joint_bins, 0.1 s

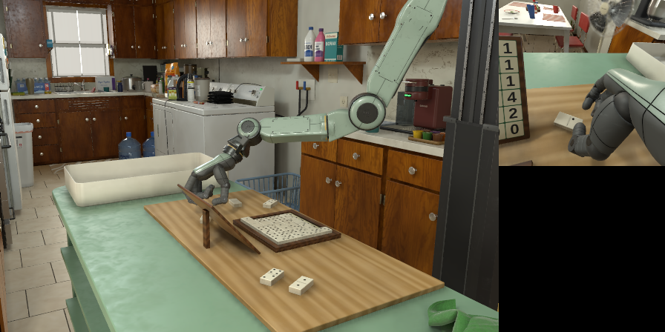R joints 23 18 67 33 -53 -12, 682 -110 46, 10 43 -90, 97 -25 -1, 17, tips 22 31 129, 23 81 130, 8 53 90, -13 49 80. Torso joints 823. Camera 816 1125 446, -20 -95 -22, -98 21 0

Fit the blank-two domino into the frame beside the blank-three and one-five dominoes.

125 128 123 128 133 128 37 128 128 128 128 128 128 128 128 128 128 128 128 128
